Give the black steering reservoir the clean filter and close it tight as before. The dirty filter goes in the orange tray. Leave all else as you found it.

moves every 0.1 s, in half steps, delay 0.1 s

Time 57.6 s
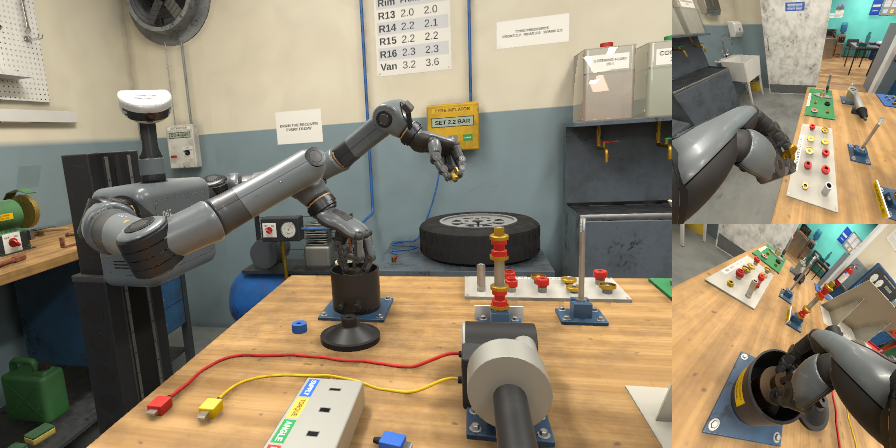C510 R508572497500600499589500454018t517528624i525562625m506562624r487540566e420545451 L571529540518582446405500469008t516469624i525442625m506445624r486457556e480530614

Rt501515496m500495498 Lt503489497
Ri499492497m500494498r500500497
R501498498t502514496i499491497r500500497
R501492498r500500497
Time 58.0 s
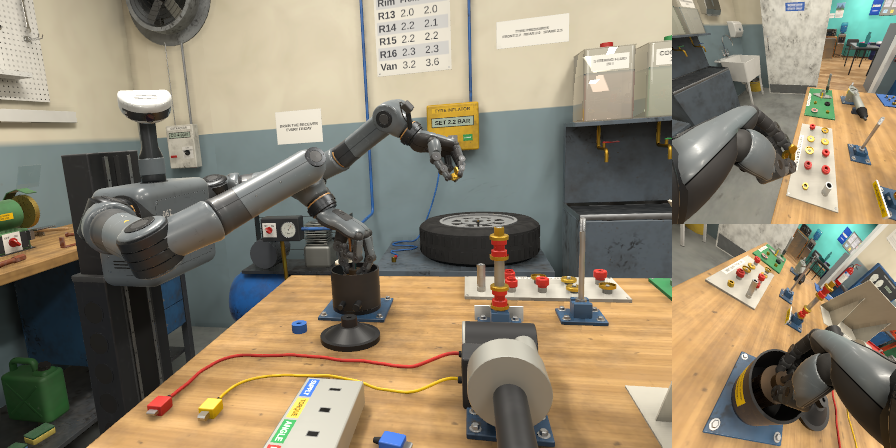C510 R508572497500600499589500454017t516528624i525562625m506562624r487540562e420545451 L571529540518582446405500469008t517469624i525442625m506445624r486457556e480530614

R500480500t502515496r500500497
R500466500t502518495i499491497m500493497r500500497
R500452500t503519494i499490497
R501436498t502515496i499492498m500495498r500501498e510478507
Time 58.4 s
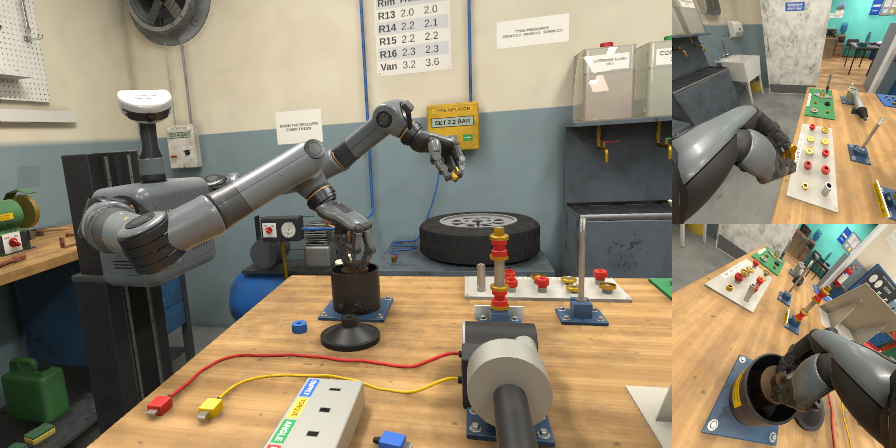C510 R508565497500600499589500454017t517528624i525562625m506562624r487540559e421541452 L571529540518582446405500469008t517469624i525442625m506445624r486457556e480530614

R501422498t502516495i499491497m500494497r500501498e512472511
R501418498t502518495i499490497e513466514
R501416498t502520494i499489497m500492497r500501499
R499418497
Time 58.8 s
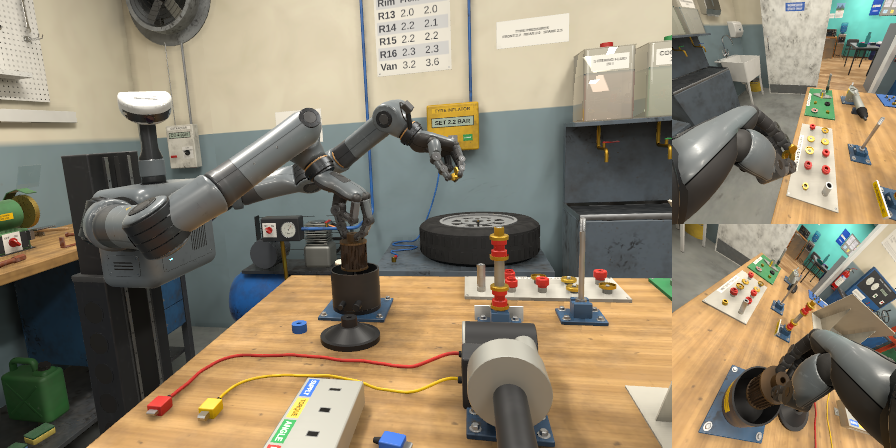C510 R508545497500600500588500453016t516529623i525562625m506562624r487542557e424535454 L571529540518582446405500469008t517469624i525442625m506445624r486457556e480531613

R496422494t502514496i499492497m500495498r500501499
R485446468
R474470437500504500500t503516496i499491497m500493498
R464486417500512500500t503518495i499490497m500492497
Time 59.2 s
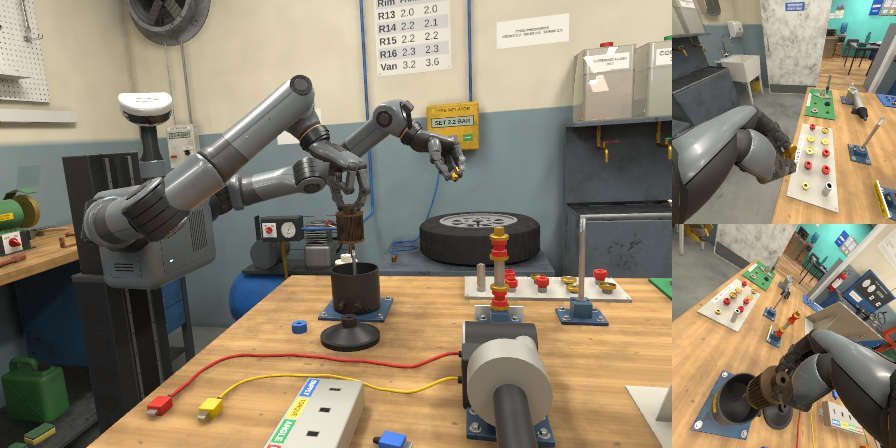C510 R504535487500600500587500451017t517529623i525562625m506562625r486543556e421529453 L571529540518582446405500469008t517469624i525442625m506445624r486457556e480531613

R461492408500520500500t503520494i499489496
R460494408500524500500i499488496m500492496
R458494407500524500500e448504465
R457494404497522501500
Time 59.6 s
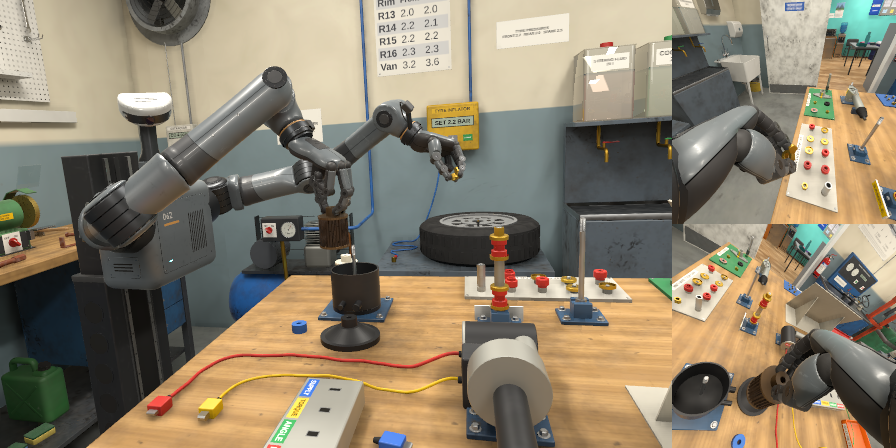C510 R496534469500600500579500438016t517529623i525562625m506562624r486543556e409529444 L571529540518582446405500469008t517469624i525442625m506445624r486457556e480530614

R458498402499522502500
R458500402500522500500
R458496402500520500500
R459496405499520502500
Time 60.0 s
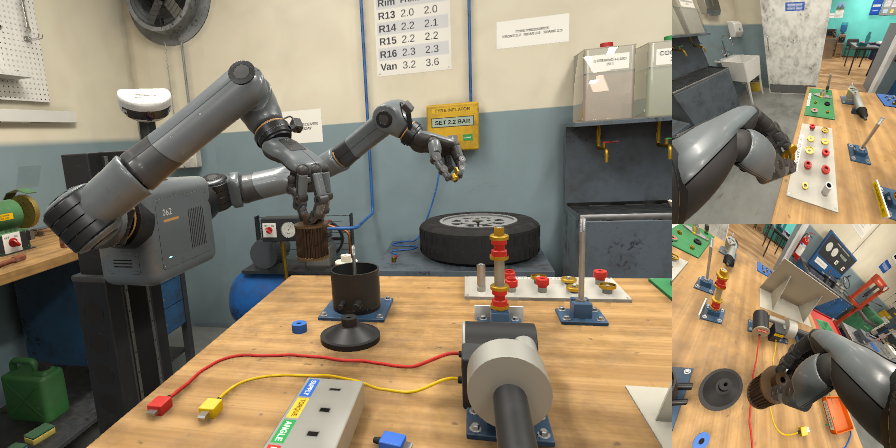C510 R486534445500600500566500425016t517529623i525562625m506562624r486543556e396528439 L571529539518582446405500469008t517469624i525442625m506445624r486457556e481530614

R459498405499520502500
R457500404498520499500
R457498404498520499500
R457498404500520500500
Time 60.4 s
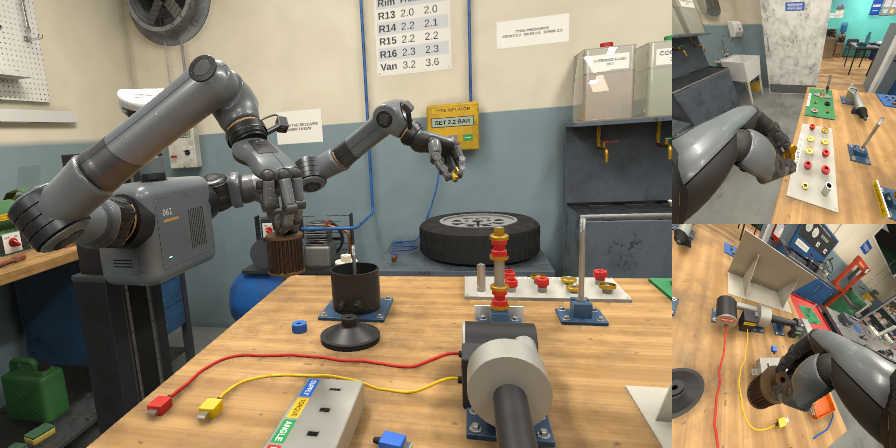C510 R476533423500600500554500416016t517529623i525562625m506562624r486543556e385526437 L571529540518582446405500469008t517469624i525442625m506445624r486457556e481530614

R459500405500520500500
R459500405499520502500e476500499 Lt503488497
R458500402499520502500
R460502403498522499500
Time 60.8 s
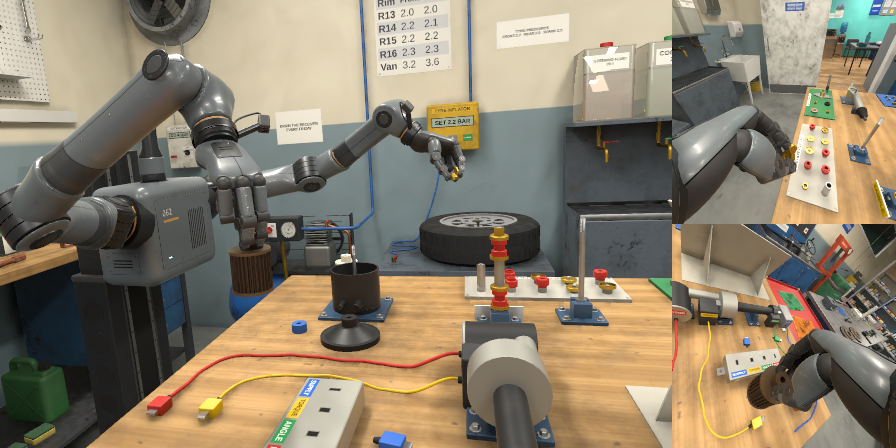C510 R468534405499600500542500409016t517529623i525562625m506562624r486543556e379526436 L571529540518582446405500469008t517469624i525441625m506445624r486457556e480530614

R457502404498524499500
R456504406500526500500
R459508405497528501500
R460512406497530501500
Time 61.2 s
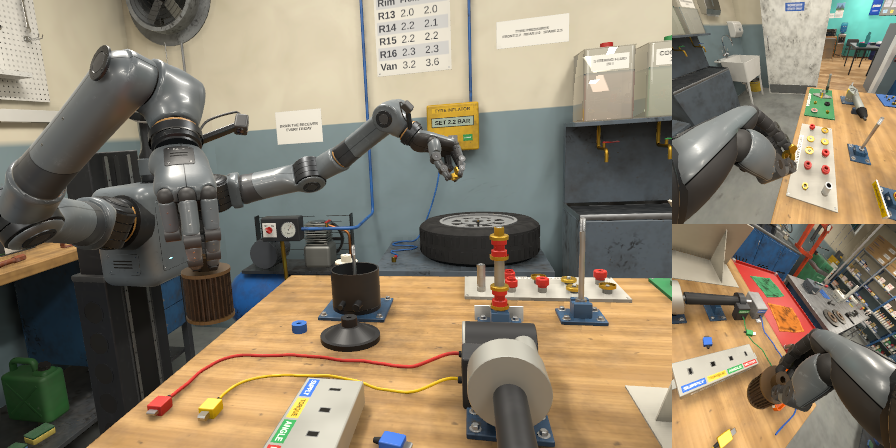C510 R458535380500600500521500402016t517529623i525562625m506562624r486543556e378525437 L571529540518582446405500469008t517469624i525441625m506445624r486457556e480530614

R460514406500530500500
R461522408500520500500
R461532413497508501500
R467550425
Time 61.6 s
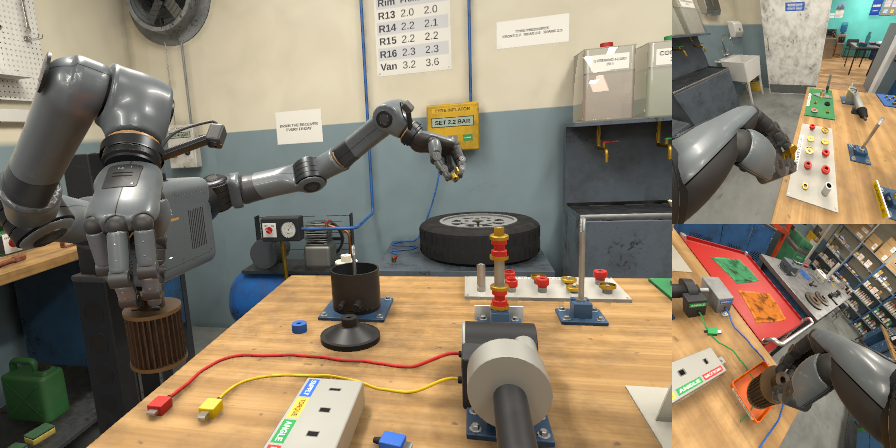C510 R450540363500600500509500400016t517529623i525562625m506562624r486543556e382525437 L571529540518582446405500469008t517469624i525441625m506445624r486457556e480530614

R475568443
R487578469 Lt502488496
R496578491
R499560502
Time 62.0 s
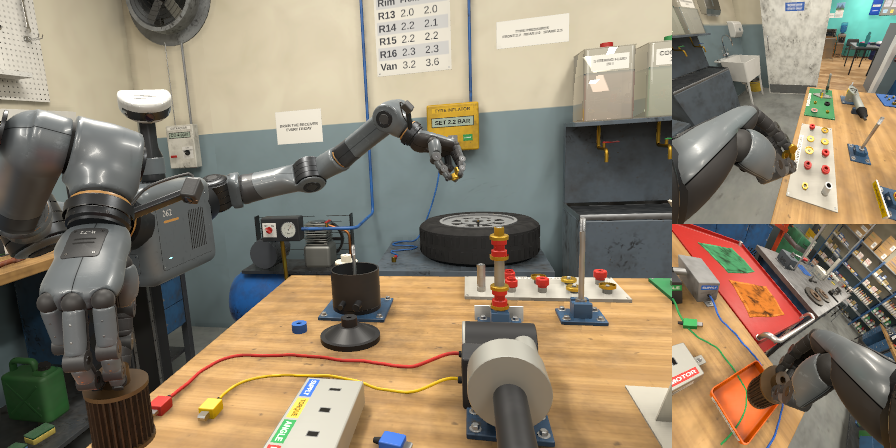C510 R447556354499600500509500400016t517529623i525562625m506562624r486543556e379530436 L571529539518582446405500469008t517468624i525441625m506445624r486457556e480530614

R499538502
R499518502
hold
hold
